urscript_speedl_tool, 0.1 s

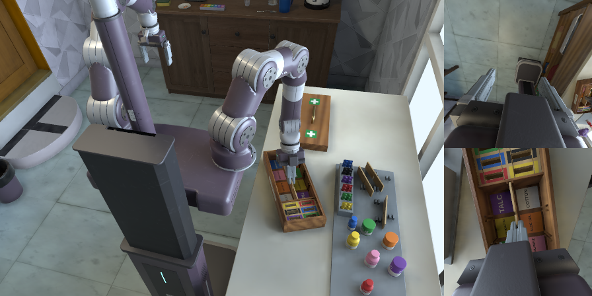R 191 998 784, 4 92 -39, -99 -1 -12, 3. L -311 707 1197, 0 100 0, 96 0 -28, 94. Base. Camera 1045, -5 72 69, 100 7 0

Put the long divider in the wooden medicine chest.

speedl(in_tool([-0.003, 0.000, 0.004, 0.00, 0.00, 0.00]), a=5) # right
rq_move(255) # right
speedl(in_tool([0.000, 0.000, 0.000, 0.00, 0.00, 0.00]), a=5) # left
rq_move(0) # left
set_base([0.000, 0.000, 0.00])
